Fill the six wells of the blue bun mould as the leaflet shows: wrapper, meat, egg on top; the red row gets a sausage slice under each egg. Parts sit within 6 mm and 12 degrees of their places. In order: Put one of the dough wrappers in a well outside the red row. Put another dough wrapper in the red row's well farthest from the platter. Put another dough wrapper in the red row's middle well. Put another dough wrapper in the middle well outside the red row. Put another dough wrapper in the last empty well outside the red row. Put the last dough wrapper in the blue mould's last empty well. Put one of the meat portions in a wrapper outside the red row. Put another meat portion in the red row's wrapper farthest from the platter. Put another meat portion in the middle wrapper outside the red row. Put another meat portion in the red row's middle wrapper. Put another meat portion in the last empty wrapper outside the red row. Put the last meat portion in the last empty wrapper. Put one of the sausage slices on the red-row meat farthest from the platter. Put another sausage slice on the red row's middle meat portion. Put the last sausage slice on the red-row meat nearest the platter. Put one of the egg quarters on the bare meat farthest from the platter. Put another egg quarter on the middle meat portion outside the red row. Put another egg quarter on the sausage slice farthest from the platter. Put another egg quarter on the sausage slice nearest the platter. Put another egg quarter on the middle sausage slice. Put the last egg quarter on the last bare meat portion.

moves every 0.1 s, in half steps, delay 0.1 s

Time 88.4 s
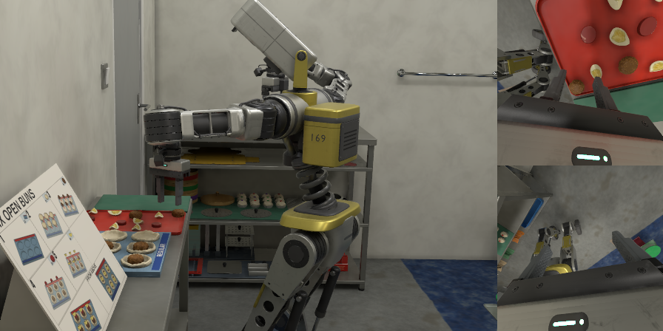C512 R523580816500600500552500585110e581555846 L446631706500600500411500546049e449564632

L522500549500504500500
L510500523
L503500508
hold
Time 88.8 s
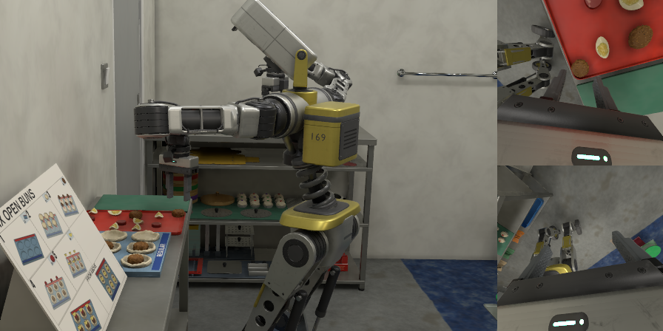C512 R523580816500600500552500585110e581554846 L450631715500600500412500548049e441563645

hold
hold
L498526500
L498548500502498498500
L500546500
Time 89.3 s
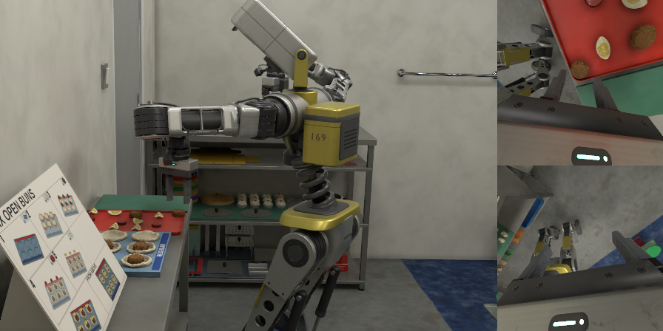C512 R523580816500600500552500585110e582554846 L449635715500600500412500547049e440564645

L500532500500500500500
L500518500
L500508500
hold
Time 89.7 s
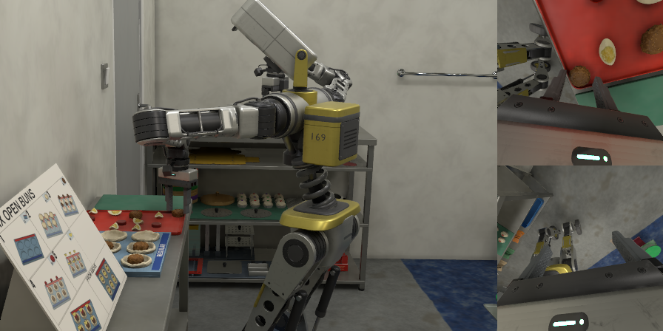C512 R523580816500600500552500585110e582554846 L449641715500600500412500547049e440567646

hold
L500500500500500500482
hold
hold
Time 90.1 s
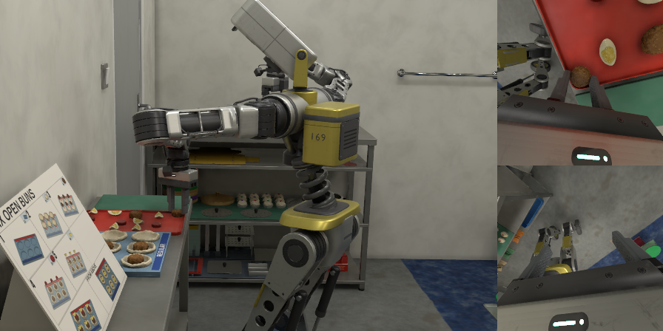C512 R523580816500600500552500585110e582554846 L449641715500600500412500547036e440567646

hold
L500496500
L500476498
L497456492
L489460459
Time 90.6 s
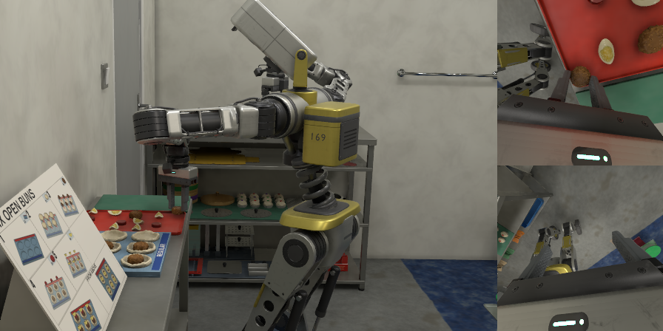C512 R523580816500600500552500585110e582554846 L449638714500600500412500547035e440566645

L480474419
L477488401
L477496399
L474500398
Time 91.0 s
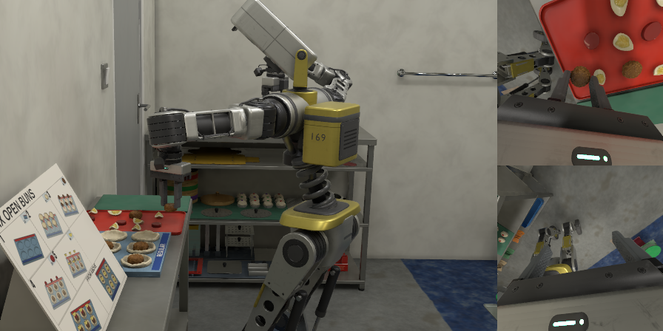C512 R523580816500600500552500585110e582554846 L445633697500600501412500547035e452565629

L474502398e593514431
L474502398e592516445
L475500400e587518456
L475500400
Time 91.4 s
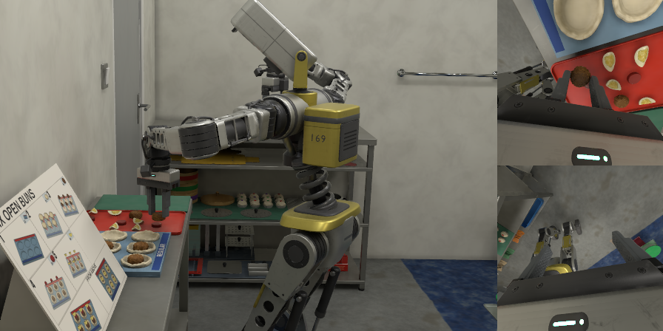C512 R523580816500600500552500585110e581555846 L439633675500600501412500547035e472568613

L477500403
L482500425
L488500451
L494500476
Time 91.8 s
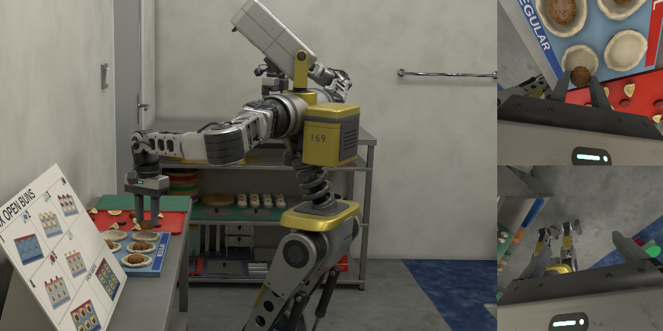C512 R523580816500600500552500585110e581554846 L435633656500600501412500547035e487570607

hold
L500500500
hold
L500502500
L498514500
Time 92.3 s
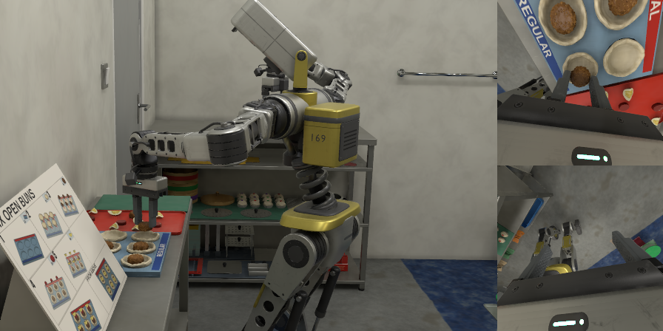C512 R523580816500600500552500585110e581555846 L435633654500600500412500547035e488570607

L498528500
L500528500e500508500
L500520500e500508500
L500510500e498498500
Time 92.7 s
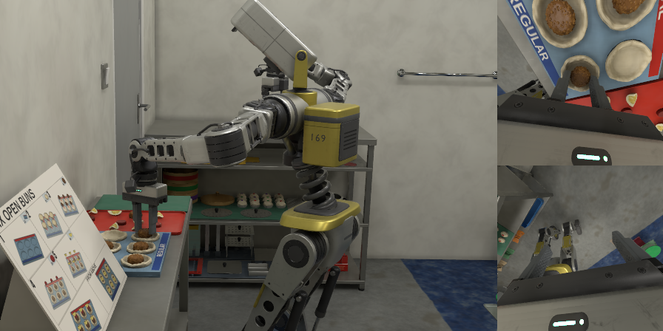C512 R523580816500600500552500585110e581554846 L434638654500600500412500547035e488570607

L500506500500500500514e498496500
hold
hold
hold
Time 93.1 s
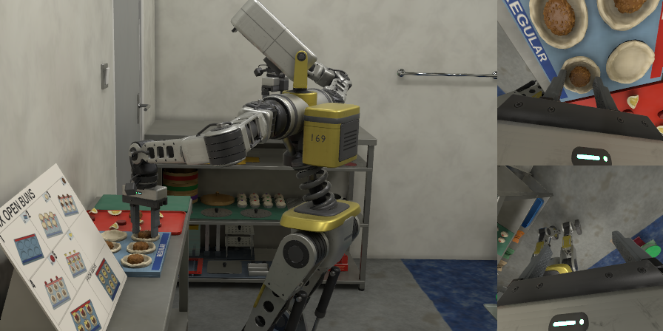C512 R523580816500600500552500585110e581555846 L434639654500600500412500547049e487570607

L500496502
L498474504
L495456514
L486462549
L474480586
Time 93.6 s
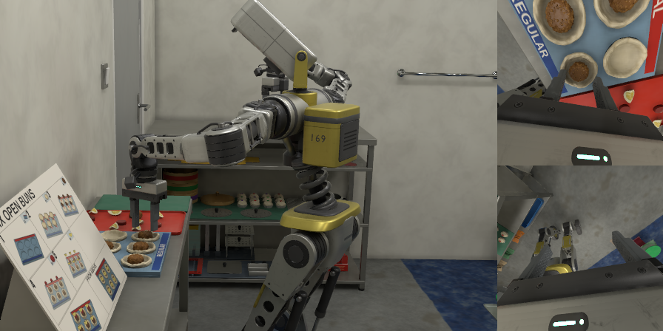C512 R523580816500600500552500585110e581555846 L434634656500600500412500547049e487570607

L470492605
L468498609
L470500608
L470500607
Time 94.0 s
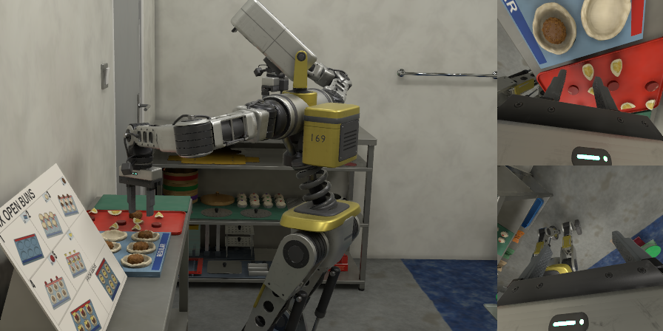C512 R523580816500600500552500585110e581555846 L428631677501600500412500547049e466567617

L468500607e416480582
L469500603e426478586
L476500580
L486500551
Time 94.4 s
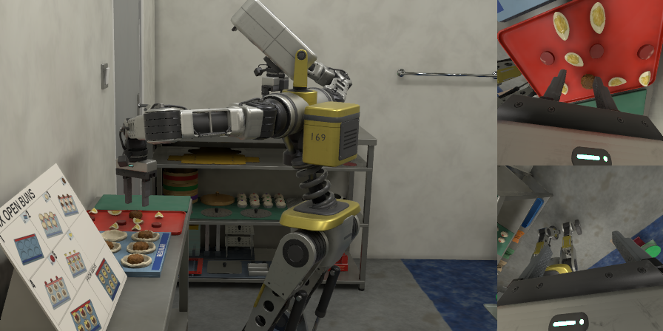C512 R523580816500600500552500585110e581554846 L421631700501600500412501547049e447563635

L494500525
hold
L498500500
hold
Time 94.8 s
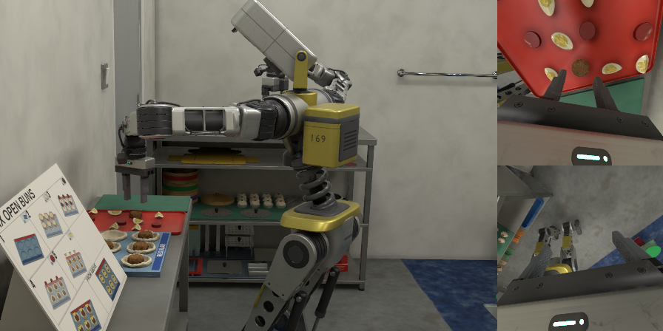C512 R523580816500600500552500585110e581555846 L419631707500600500412500547049e443562641

L500504500
L500524500
L500544500
L498544500500502502500
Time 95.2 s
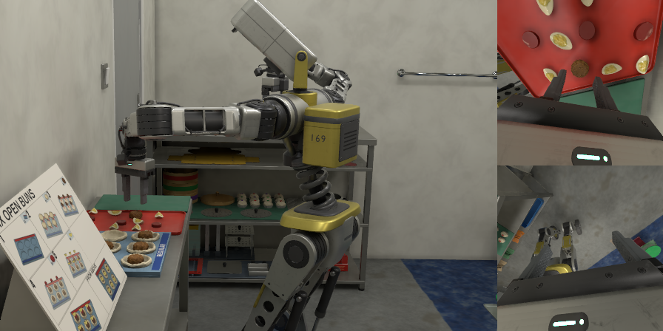C512 R523580816500600500552500585110e581555846 L419634707500600500412500547049e443563641

L500534500
L500520500500500500500
L500508500
hold
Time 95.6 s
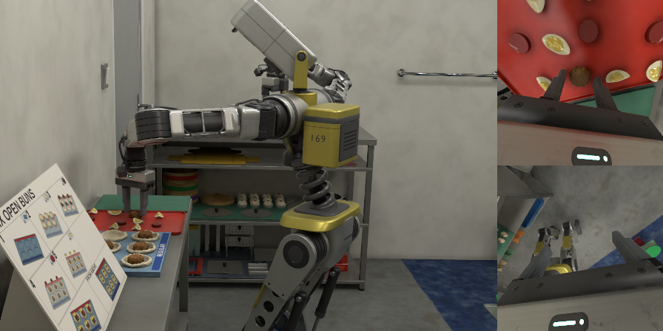C512 R523580816500600500552500585110e581555846 L419641707500600500412500547049e442566642

L500500500500500500482
hold
hold
hold
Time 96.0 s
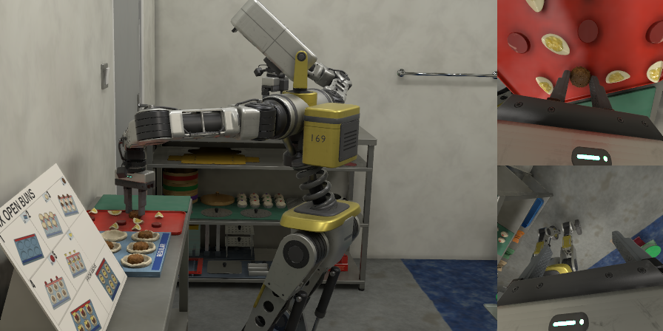C512 R523580816500600500552500585110e581555846 L419641707500600500412500547036e442566642

L500496500
L500474498
L499454488
L496458450
